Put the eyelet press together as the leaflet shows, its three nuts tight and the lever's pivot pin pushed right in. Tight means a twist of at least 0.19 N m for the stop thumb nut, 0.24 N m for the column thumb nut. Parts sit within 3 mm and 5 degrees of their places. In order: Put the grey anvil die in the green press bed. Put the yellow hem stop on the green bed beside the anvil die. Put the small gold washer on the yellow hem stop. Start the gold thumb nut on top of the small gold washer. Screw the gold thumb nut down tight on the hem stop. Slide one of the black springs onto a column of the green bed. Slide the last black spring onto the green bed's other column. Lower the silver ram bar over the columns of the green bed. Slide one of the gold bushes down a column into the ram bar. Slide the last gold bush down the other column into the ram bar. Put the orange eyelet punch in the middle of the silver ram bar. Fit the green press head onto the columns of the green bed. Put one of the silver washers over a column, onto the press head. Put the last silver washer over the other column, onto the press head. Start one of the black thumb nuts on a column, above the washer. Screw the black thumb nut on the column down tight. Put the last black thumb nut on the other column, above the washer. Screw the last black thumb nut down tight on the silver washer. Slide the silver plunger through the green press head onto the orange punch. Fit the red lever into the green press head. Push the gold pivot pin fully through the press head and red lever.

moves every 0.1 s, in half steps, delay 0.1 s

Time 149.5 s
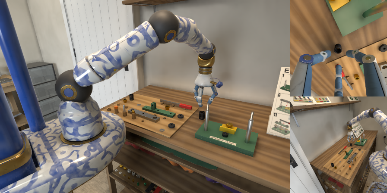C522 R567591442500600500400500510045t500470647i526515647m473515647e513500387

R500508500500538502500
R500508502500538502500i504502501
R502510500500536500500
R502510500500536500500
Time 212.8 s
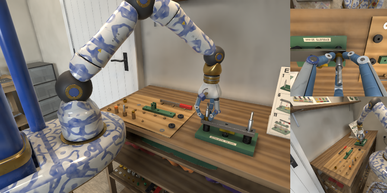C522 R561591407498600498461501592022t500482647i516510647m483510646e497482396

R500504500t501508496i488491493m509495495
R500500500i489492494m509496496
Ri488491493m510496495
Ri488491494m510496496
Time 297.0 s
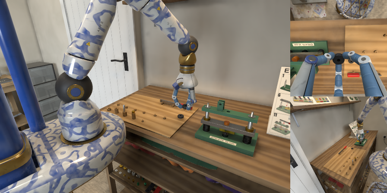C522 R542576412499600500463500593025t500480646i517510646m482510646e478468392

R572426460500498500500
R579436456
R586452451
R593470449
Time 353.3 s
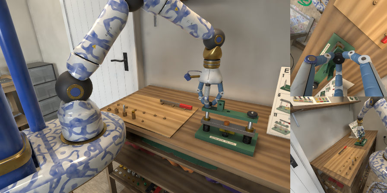C522 R561576407500600499551500586025t500480646i518509646m483511646e489476396

Rt500509496i486495494m512491494
Rt500507497i489497495m509493495
Rt500502499i496499499m503498499
Rt500499500i501500500m500501500
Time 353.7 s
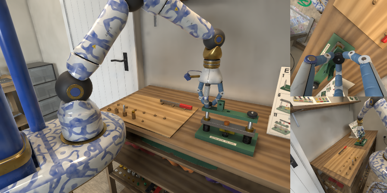C522 R561576407500600499551500586027t500478646i519510646m482511647e489476396

Ri501500500m500501500
Rt500499500i501500500m499501500
Rt500498500i502501500m498501500
Rt500497500i503502500m497502500
hold
Ri502502500m497501500
Rt500499500
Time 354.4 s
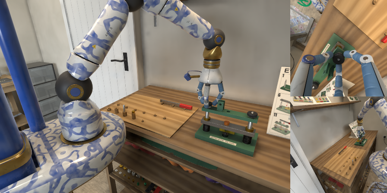C522 R561576407500600499551500586036t500474646i523512647m478514647e489476396

hold
Ri500501500
R500498500
R500488500t500499501
R500478500
R498474500
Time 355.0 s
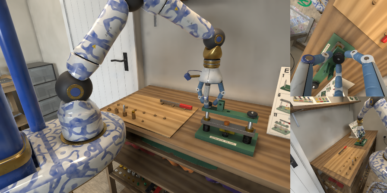C522 R561574407500600499551500586038t500473647i523513647m477514647e489475396

R500478500
R500486500
hold
hold
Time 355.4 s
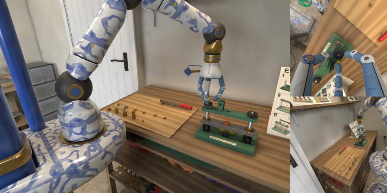C522 R561570407500600499551500586038t500473647i523513647m477514647e487474395

hold
R500502500t500507500i495497500m506497500
R500504500500492500500t500512500i490495500m511494500
R500504500500454500500t500512500i489494500m511494500
R500502500500414500500t500509496i490494495m511493495
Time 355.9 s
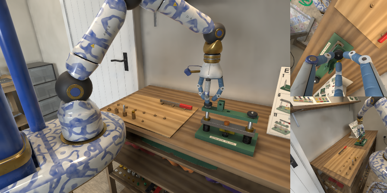C522 R561571407500600499545501590022t500482647i517510647m483510647e488474395

R502500500500394500500t500503499i498499499m502498499
R502498500500390500500t500504499i496498499m505497498
R500500500500392500500t500513494i485491492m516491491
R500500500500392498500t500499501i501501501m499501501
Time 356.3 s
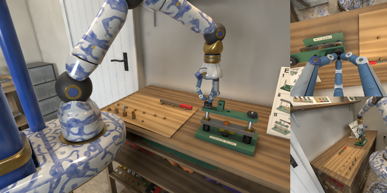C522 R561571407500600499458501591000t500492644i507504644m494504643e489474390

R500500500500390498500i504502503
R500498500500398500500
R500498500500438500500
R500500500500478500500
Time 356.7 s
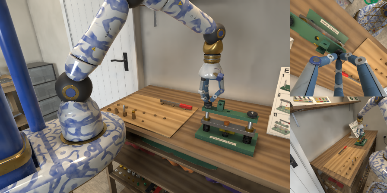C522 R561571407500600500410501544010t500487646i511506646m489507646e490474385

R500500500
hold
R500502500
R498514500
R498524500500508500500
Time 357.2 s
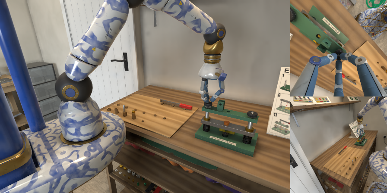C522 R561572407500600500409500542010t500487647i511506647m489507646e491474385

R500518498500550500500
R500516500500594502500
R500516500500612502500e497504532
R498516500500616502500m499500501
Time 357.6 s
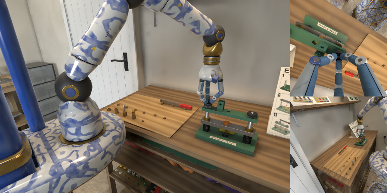C522 R561573407501600499430501572010t500487646i511506646m489507646e490474388

R498516500500616502500t500499501i501500501
R500516500502616502500
R500516500502618502500
R500516500500618502500i501501502
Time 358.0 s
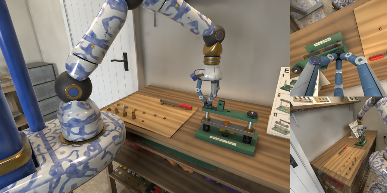C522 R561573407500600500510500600010t500487646i511506646m489507646e489474393

R500516500500616502500t500498502m499499502
R500516500500616502500i502501502
R500516500500618502500
R498518500500618502500m498499501
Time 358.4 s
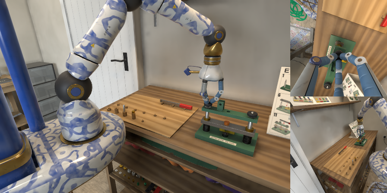C522 R561572407500600500588500547009t500487647i511506647m490507647e488476400

R498518502500616502500t500498501e497512534
R498518502500616502500m497499501e496514536
R500518500500616502500i502502501e497514534
R500518500500618502500t500497501m497499501
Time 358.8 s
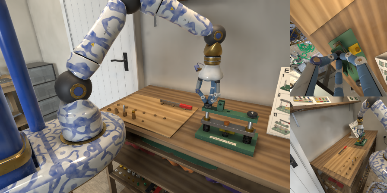C522 R561572407500600500592500462009t500487647i511506647m490507646e487478407

R500518500500618502500m496499501
R498516500500616500500i502503501
R498516502500616500500
R500516502500616502500
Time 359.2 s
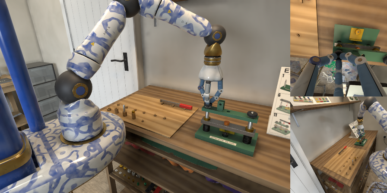C522 R561573407500600501530501405009t500487646i511506646m490506646e485480412

R500516500500616502500i502504502m495499502
R500516500500618502500
R500516500498618502500m495500502e499530543
R500516500498608502500e499530541
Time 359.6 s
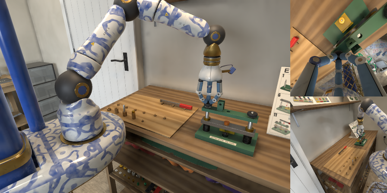C522 R561573407501600501445502416010t500487646i511506646m489506646e484484420

R500516500500568502500m495500503e503522525
Rt500497502i503504503
hold
R500516500498502502500i503505503m495501503
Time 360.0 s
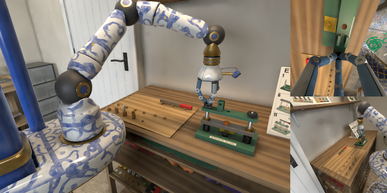C522 R561572407501600501417502445009t500487647i511506646m489506646e484486422

hold
hold
R500504500
R500494500500492502500i504506502m494502502
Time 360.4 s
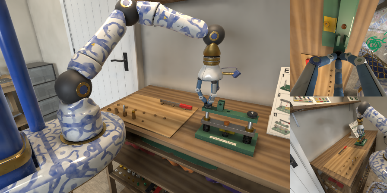C522 R561572407501600500416501445009t500486647i511506647m489506647e484486422

R500494500500452500500
R498496500500410500500t500501499i502501500m499501500
R500498500500392500500t500502499i499497499m503500499
R502498500500390498500i498496498m504499498
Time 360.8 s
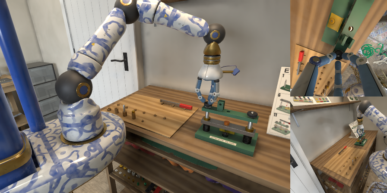C522 R560572407500600500441500419018t500485648i514511648m484507648e484483419

R500498500500390498500t500501499
R498498500500388500500i498498499
R500500500500388500500m501500500
R500500500500390500500
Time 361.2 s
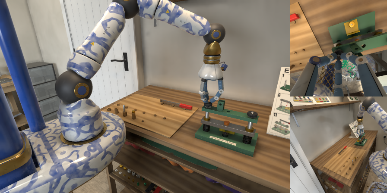C522 R560571407500600500532500405012t500486646i512507647m488507647e485478411

R500500500500390500500
R500500500500388500500
R500500500500388500500e505494478
R500500500500390500500
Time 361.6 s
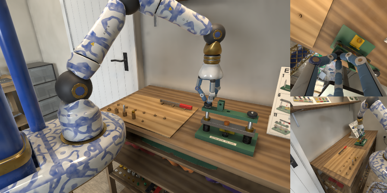C522 R561571407500600500588500452011t500486646i511507646m488507647e486477406

R500500502500390500500
R500500500500388500500
R500500500500388500500
R500500500500388500500
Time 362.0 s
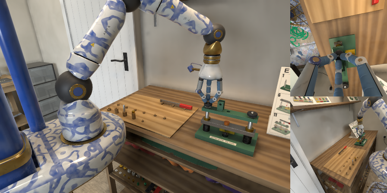C522 R561572407500600499590500544011t500486646i511507646m488507647e487475399

R500500500500390500500
R500500500500390500500
R500500500500388500500
R500500500500388500500
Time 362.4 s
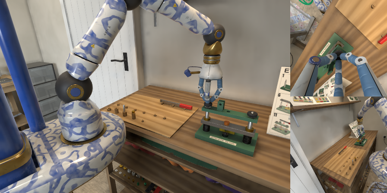C522 R561572407500600499537501593011t500486646i511507646m488507647e488474395

R500500500500390500500
R500500500500390500500
R500500500500388500500
R500500498500396498500e501498486
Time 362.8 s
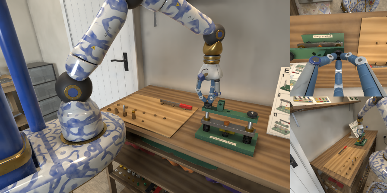C522 R561572407500600499455500589011t500486646i511507646m488507647e489474390

R500500498500436498500
R498498500500478500500
hold
hold
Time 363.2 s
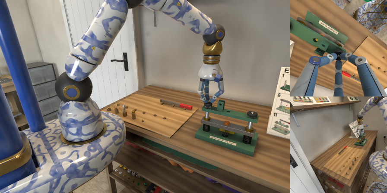C522 R560572407500600500417501556011t500486646i511507646m488507647e489474388

R502512500
R502524500500508500500
R502518500500548500500
R500518500500592502500
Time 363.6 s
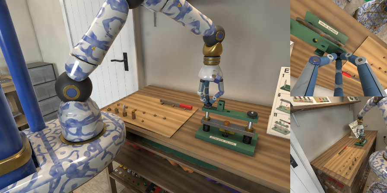C522 R561573407501600500421501562010t500487646i511506646m489507646e490474389

R500518500500612502500
R500518500500618502500t500502499i497498498m503498498
R500518500500618502500t500507497i491495495m509494495
R500516500500616502500t500511495i486492492m514491492
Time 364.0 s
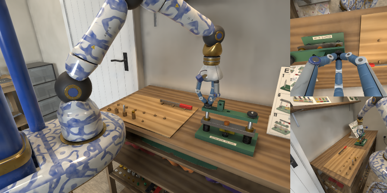C522 R561573407501600500482501598010t500487646i511506646m489507646e489474393

R499514504502616502500t500514493i483490488m517489488
R499512506502616500500t500511495i485492491m515492490
R500512508502616500500t500508496i489495493m511494492
R500512508502618500500t500494504i506505504m494505504
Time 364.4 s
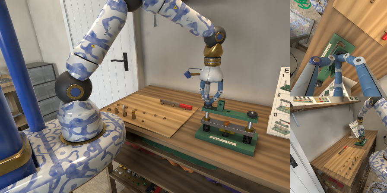C522 R561573406500600499572501570000t500492643i506502643m495502643e488476399

R503512507500618500500t500493505
R503512505500616502500m495504503e498514536
R501514504502616500500t500493504m496503502
R501516504500616500500t500493504i504503502m496503502
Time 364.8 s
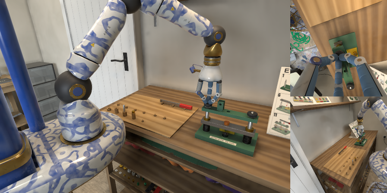C522 R561573407499600500599501489005t500489645i509505645m491505645e487477405

R501516504500616500500t500493504i504503502m496503502
R503516503500616500500t500492504m495503502
R503516503500618500500t500491504i504503503m495503503
R503516503500618500500i504503503m495503503
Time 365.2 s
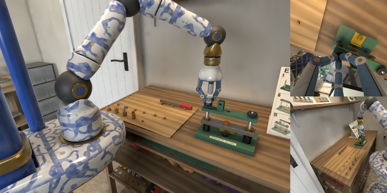C522 R560573407499600501564501423006t500489646i510506645m490505645e486479410

R504516501498616500500t500491504
R502516500498616502500t500491504i505504503m495504503e499526543
R502518500500618502500t500490504i506504503m495505503
R502518500498616500500
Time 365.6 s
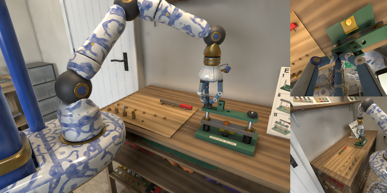C522 R560573407500600501482501402007t500488646i510505646m490505646e485482417

R502518500498616502500m494505503
R502518498500610502500t500490504i507505503
R502518498498568502500t500489504m494506503
R502518498498524502500
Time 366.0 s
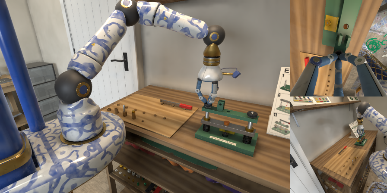C522 R561573407501600501411502454008t500488646i510506646m489506646e484487424

Ri507505504
Rm494506504
R500514498t500488505i508505504
R500504498m494506504
R500494498500494502500i508505504
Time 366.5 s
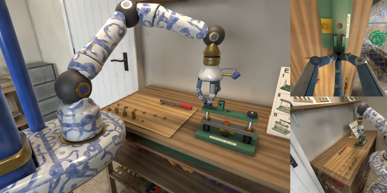C522 R561573407501600501409501458011t500486647i511507647m488506647e484487424

R502494500500452500500t500497501
R500496500500408500500t500507497i501500500m498502501
R498498500500390500500t500509496i495497497m503497498e501480476
R500498500500386498500i494496497m504496497
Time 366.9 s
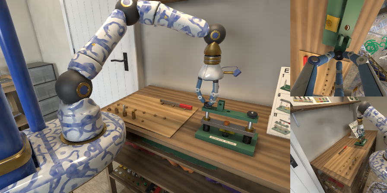C522 R561572407500600501430500429024t500480649i517510650m484511650e484485421

R500500500500386498500m504496498
R500500498500386500500m502498499
R500498500500386500500
R500498500500386500500
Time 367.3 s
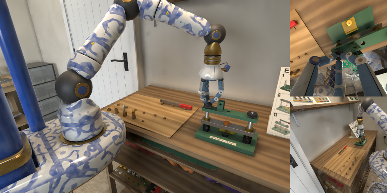C522 R561572407500600500520500402012t500486647i512507647m488507647e485480413

R500500500500386500500
R500500500500386500500
R500500500500386500500
R500500500502384500500e503494476
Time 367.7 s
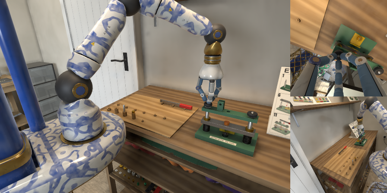C522 R561572407499600500588500452012t500486647i512507647m488507647e486477406

R500500498502386500500
R500500500500386500500
R498500500500386500500
R500500500500386500500
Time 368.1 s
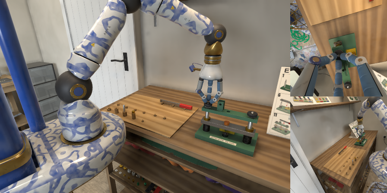C522 R561572407499600500596501526012t500486647i512507647m488507647e487476402

R500500500500386500500
R500500500500386500500
R498500500500386498500
R500500500500386500500
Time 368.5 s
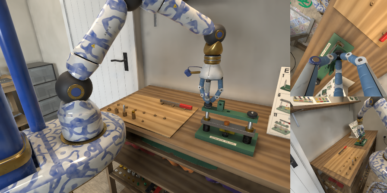C522 R561572407500600499542501591012t500486647i512507647m488507647e488475396

R500500500500386500500
R500500500500386500500
R498500500500386500500
R500500500500394500500
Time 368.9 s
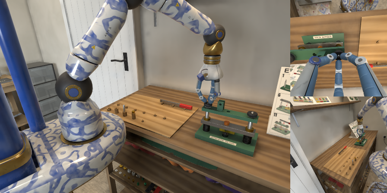C522 R561572407500600499448501585012t500486647i512507647m488507647e489474389

R500500500502434500500e502498492
R500498500502476500500
hold
hold
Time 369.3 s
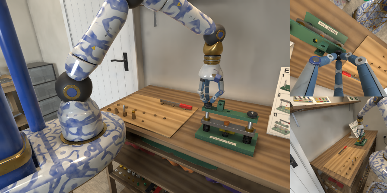C522 R561572407500600500418500557012t500486647i512507647m488507647e490474388

R500514498
R500526500500510500500
R502520500500550500500
R500520500500592502500
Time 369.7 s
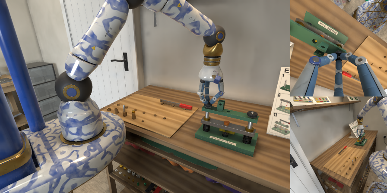C522 R561573407501600500423500564011t500487646i511507646m489507646e490474389

R500520500500612502500
R500520500500616502500
R500520500500616502500t500500501m499499501
R502520500500618502500
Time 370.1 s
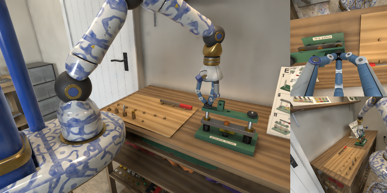C522 R561573407501600500494500600011t500487646i512507646m489507646e489475395

R502520500500618502500i499500501
R500520500500616502500m498498501
R500520500502616502500
R502520498502616502500
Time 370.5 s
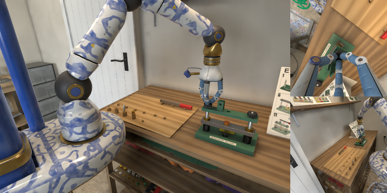C522 R561573407500600499565500576010t500487646i512506646m490507646e488475399

R502520498500616502500t500499501m497498501e500516537
R500520498500618502500i499501501
R500520500500618502500
R500520498500616502500
